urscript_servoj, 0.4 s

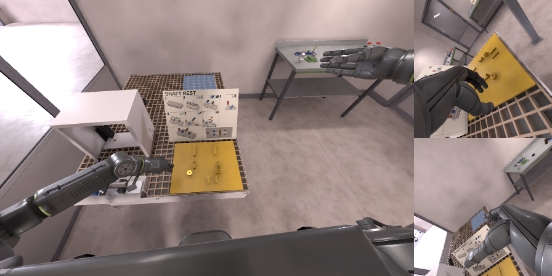R joints -1 67 42 123 -92 64 -85, 457 -345 1454, 48 85 -21, 82 -52 -24, 81, tips 13 -10 103, 18 89 104, 3 90 105, -11 90 102, -24 88 86. L joints 31 59 -61 114 71 -39 -43, 417 156 1008, 23 -2 -97, -16 99 -6, 29, tips 13 -18 104, 20 -61 105, 5 -60 105, -8 -34 55, -18 -33 50. Torso joints 936. Base. Camera 127 -8 1600, 61 -6 -79, -10 -99 0
servoj([-0.0141, 1.1704, 0.7313, 2.1497, -1.5994, 1.1176, -1.4806]) # right
rq_move(0) # right
set_thumb([0.013, -0.010, 0.103]) # right
set_index([0.018, 0.089, 0.104]) # right
set_middle([0.003, 0.090, 0.105]) # right
set_ring([-0.011, 0.090, 0.102]) # right
set_little([-0.024, 0.088, 0.086]) # right
servoj([0.5386, 1.0332, -1.0731, 1.9863, 1.2307, -0.6789, -0.7455]) # left
rq_move(162) # left
set_thumb([0.013, -0.018, 0.104]) # left
set_index([0.020, -0.061, 0.105]) # left
set_middle([0.005, -0.060, 0.105]) # left
set_ring([-0.008, -0.034, 0.055]) # left
set_little([-0.018, -0.033, 0.050]) # left
set_torso([0.936])
set_base([0.000, 0.000, 0.0000])

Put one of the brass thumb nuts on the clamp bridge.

servoj([-0.0145, 1.1682, 0.7340, 2.1513, -1.5987, 1.1193, -1.4809]) # right
servoj([0.6478, 0.6613, -1.1378, 1.7435, 1.1709, -0.9052, -0.5556]) # left
set_middle([0.005, -0.060, 0.106]) # left
set_ring([-0.008, -0.033, 0.055]) # left
set_little([-0.017, -0.033, 0.050]) # left
set_base([0.000, 0.000, -0.0001])
